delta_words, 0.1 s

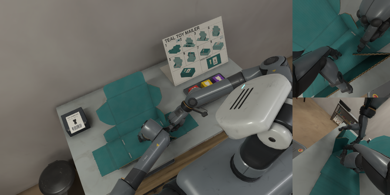R 87 1048 595, -5 100 -2, -89 -6 -46, 0, tips 34 82 88, 31 124 114, 6 40 64, -13 38 59. L -44 1036 497, 12 94 -32, 44 -33 -84, 96, tips 17 13 121, 29 -107 123, 6 -107 125, -18 -107 121. Base. Camera 1074, -5 79 61, 100 7 0

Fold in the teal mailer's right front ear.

R left 6 down 7 near 22 tipaway 0t500500500i500501499m500500500r500499500 L down 10 near 5 tipnear 2 tipright 1t500500500i500499500m500494500r500500500 B500500500
